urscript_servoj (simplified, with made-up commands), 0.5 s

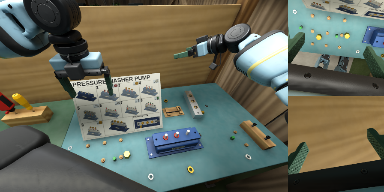R joints 111 8 -72 40 116 -52 135, 728 28 338, 37 81 -46, -91 42 0, 110. L joints 139 63 -91 125 116 -102 90, 350 278 314, -1 -1 -100, 42 -91 0, 110. Torso joints 462. Base. Camera 157 28 544, 69 25 -68, 34 -94 0
right: servoj([1.9308, 0.1356, -1.2549, 0.6933, 2.0283, -0.9148, 2.3634])
right: rq_move(0)
left: servoj([2.4192, 1.1061, -1.5952, 2.1861, 2.0188, -1.7818, 1.5654])
left: rq_move(0)
set_torso([0.462])
set_base([0.000, 0.000, 0.0000])

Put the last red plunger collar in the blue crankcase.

right: servoj([1.9192, 0.2478, -1.2634, 0.8763, 2.0157, -0.9445, 2.4169])
left: servoj([2.4124, 1.1914, -1.6020, 2.2483, 1.9872, -1.7832, 1.6146])
left: rq_move(93)
set_base([0.000, 0.000, 0.0002])
